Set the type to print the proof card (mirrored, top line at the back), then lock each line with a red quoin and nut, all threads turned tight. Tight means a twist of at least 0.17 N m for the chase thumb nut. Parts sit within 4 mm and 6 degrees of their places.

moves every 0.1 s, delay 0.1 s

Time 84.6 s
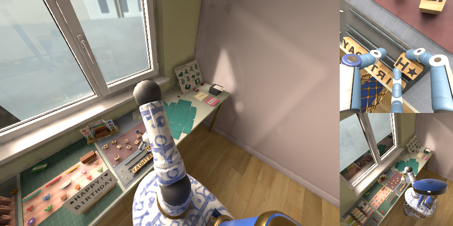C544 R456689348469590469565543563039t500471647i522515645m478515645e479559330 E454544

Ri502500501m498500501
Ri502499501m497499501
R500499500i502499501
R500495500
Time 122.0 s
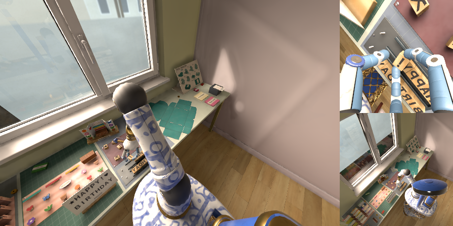C544 R434681330476590464551543575032t500477646i521512647m479511647e469553316 E454544

R500503494500508500500
hold
Rm505500499
R500500500500500500500
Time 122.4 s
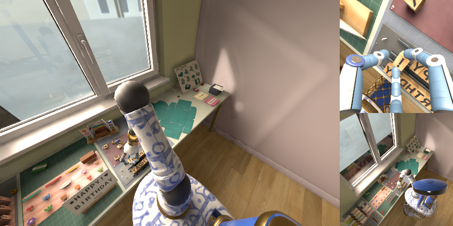C544 R433682326470590469564543564032t500477646i521511647m479511646e471552315 E454544

hold
hold
hold
R500501500m506500498
R500502500500501500500i495500498
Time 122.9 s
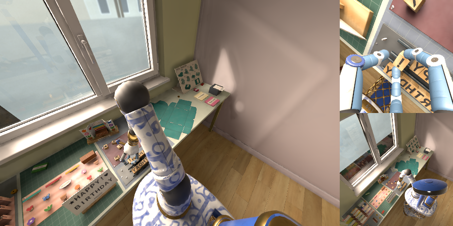C544 R433682326470590469564543564032t500477646i521511647m479512647e471552315 E454544

R499505501
R500507501500501500500
R501508502i494500499
R502508502e495506506
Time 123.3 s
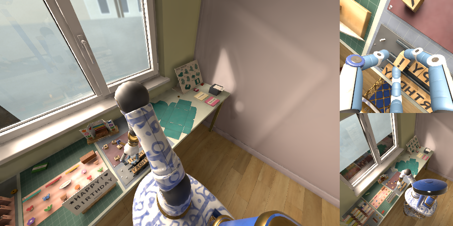C544 R433684326469590469565543563032t500477646i521512646m479512646e470553316 E454544

R502508502e496505505
R502507502e498505506
R502505502i493499498e499503504
Rt500496501i496501499m503502499
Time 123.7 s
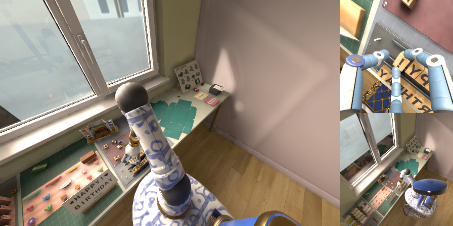C544 R434688327469590469565543563032t500477646i521512647m479512646e469555319 E454544

R500501500t500494500i499503498m500503499
Ri500503498m500503499
Rt500497500i501502499m500503499
Ri502501499m500502499
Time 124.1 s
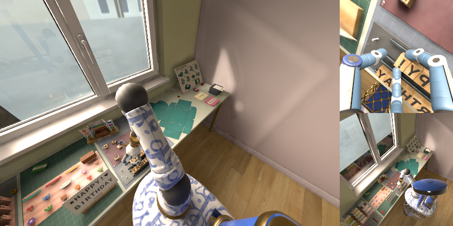C544 R434689327469590470565543563038t500472646i521515646m477515646e469556320 E454544

Ri502501500m499501500
Ri502500501
Ri502499501m498499501
Ri502499501m498499501
hold
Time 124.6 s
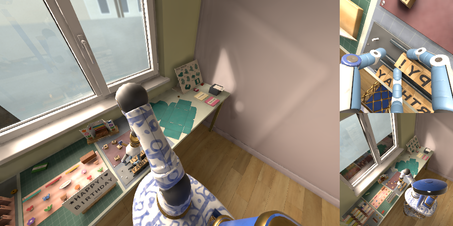C544 R434689328469590470565543563042t500470647i525515646m476516646e469556320 E454544

R500499500
R500495500
R500491500
R500487500500499500500
R498486501500495500500
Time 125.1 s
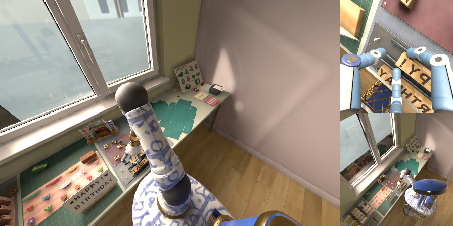C544 R434687328469590470565543563043t500470647i525515647m475515647e469555318 E454544

R490489505500484500500
R482494509500472500500
R474498513500459500500
R469500516500449500500
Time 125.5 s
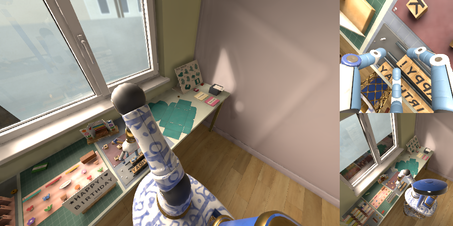C544 R430682329477590463549543576043t500470647i525515647m475515647e466555316 E454544

R467501517500445500500
R466500517500444500500
R465500518500444500500
R465500519501444500500
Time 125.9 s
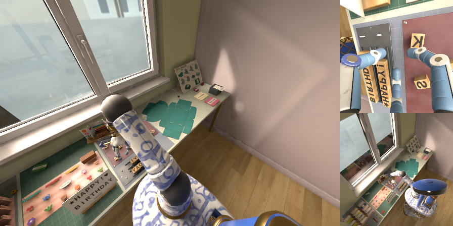C544 R418682336511590457479544587043t500470647i525515647m475515647e452569320 E454544

R464500520501444501500
R464499519500444501500
R464500519500444501500
R464500519501444501500
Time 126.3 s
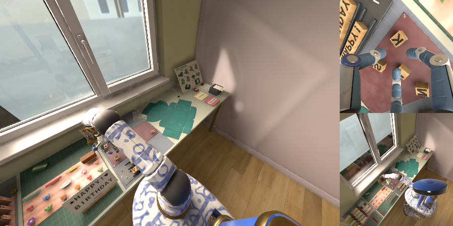C544 R404682346539590479421544542043t500470647i525515647m475515647e438585319 E454544

R464500519501445501500
R465500518501448501500
R472501514501458501500
R480502509501470501500
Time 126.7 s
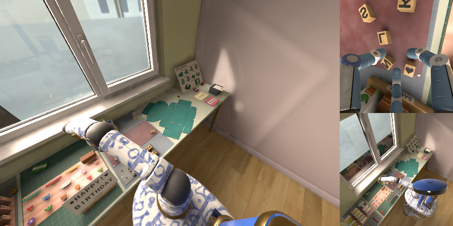C544 R389682355542590513415544471043t500470647i525515647m475515647e431595313 E454544

R489503506501483501500
R496504503
R499503500
R500502500
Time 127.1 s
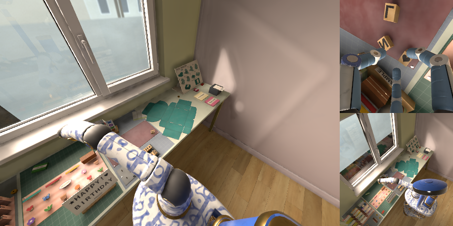C544 R383683358536590525427544448043t500470647i525515647m475515647e429595311 E454544

R500501500
hold
hold
R500502500500499500500
R500504500
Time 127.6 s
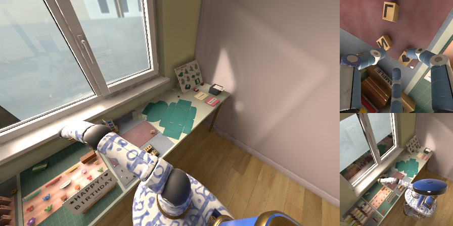C544 R383684358535590526426544448043t500470647i525515647m475515647e429595311 E454544

R500507500
R500510500
R500510500
R500508500t500503500i498499500m502498500
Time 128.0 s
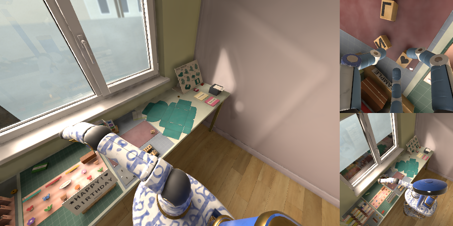C544 R383687358535590526427544447043t500470647i525515647m475515647e429597311 E454544

R500505501t500505500i496497500m504497500
R500503501t500505500m504497500
Rt500504499i496498499m504497499
Rt500512495i485492493m515492493
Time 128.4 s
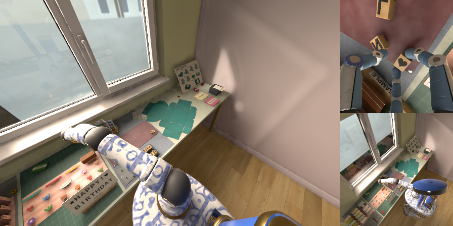C544 R383690358535590526427544447036t500475647i523513647m478513647e428599312 E454544

Rt500518491i477487487m523487487
Rt500513494i480490490m520490490
Rt500490504i500505502m499505502
Rt500485507i502506503m498506503
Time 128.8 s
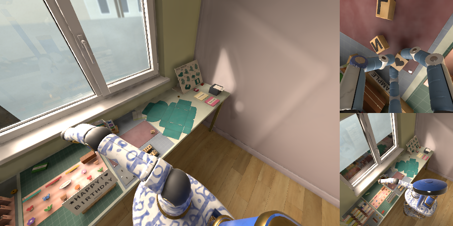C544 R383690358535590526427544447020t500489640i520506644m480505644e428599312 E454544

R500495500t500486506i501506502m498507502
R500490499t500496502i499505501m501506501
R501484499t500501500
R501481500i498502500
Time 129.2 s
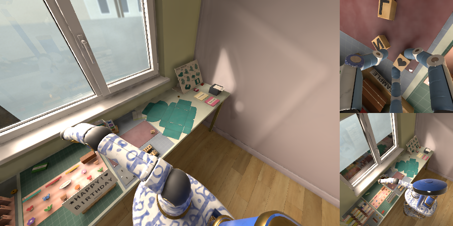C544 R383688358535590526427544447036t500474647i522513647m478513647e429598311 E454544

R503483499500503500500m502500500
R506488496500509500500i498499499m502499499
R513493491499522500500m503498499
R521498486499536500500i498498499m503498498
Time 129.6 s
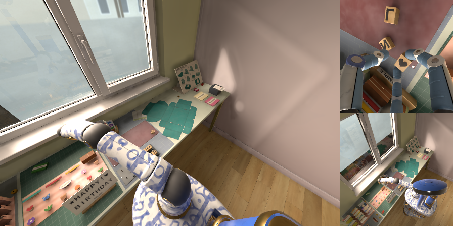C544 R384681357536590524424543452036t500476647i522515648m478515648e430593311 E454544

R528500481500547500500i497498499m503498498
R532500478500554499500
R534499477499557499500i497498499m503498499
R534499477499557500500i496498499
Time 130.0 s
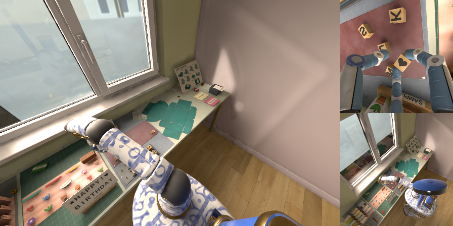C544 R395681349543590497410543508034t500476647i522513647m479513647e433590315 E454544

R533499477499557500500
R532500477499558500500m503498499e527464504
R532500477499558500500i496499498
R532499477499557500500m504499499
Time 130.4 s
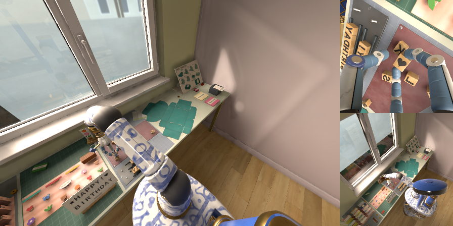C544 R408681337526590466446543573033t500476647i521512647m478512647e444575318 E454544

R532499478499557500500
R532500479499557500500
R531500480499554500500m505500499
R527501482500548500500
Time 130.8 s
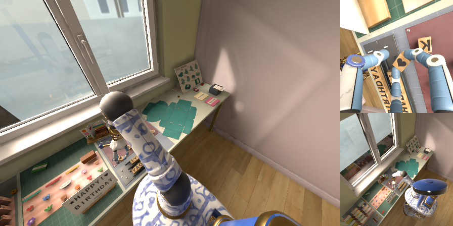C544 R421681328491590458519543588033t500476647i521512646m478511647e459559315 E454544

R520502488500535500500i496499499
R513503493500521500500
R505503497499509500500m505499499
R501502498
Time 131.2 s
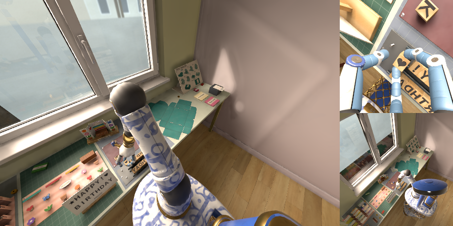C544 R429681322470590469562543565033t500476647i521512646m479512647e469551313 E454544

R500501499500500500500
R500500500i495500499m505500499
hold
Rm506500498
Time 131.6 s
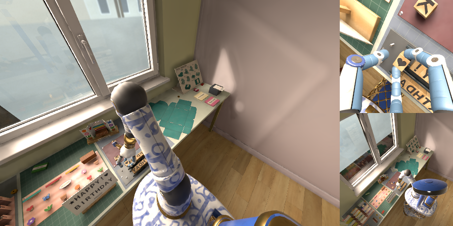C544 R429682322469590469564544563033t500476647i521512647m479512647e469551313 E454544

hold
R500501500i494499499
R500502500
R500504500m505499498
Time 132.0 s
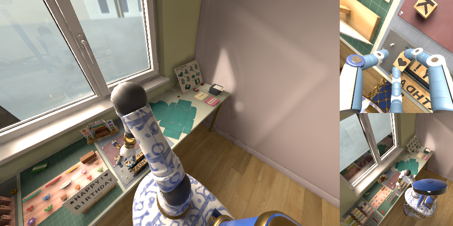C544 R429682322469590469564544564033t500476647i522512647m479512647e469552313 E454544

R500507500i493499498
R501508501
R502509502500501500500
R502508502i493499497
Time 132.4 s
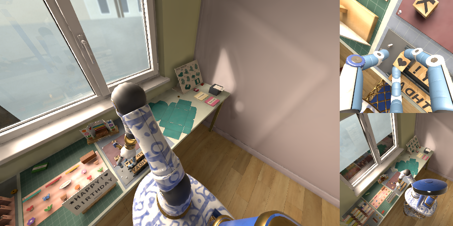C544 R429685322469590469564544564033t500476647i521512647m479512647e468553315 E454544

R502507502
R502505502
R501503502t500499500i495500498m505500499
R500502501t500494500i499503498m500503499
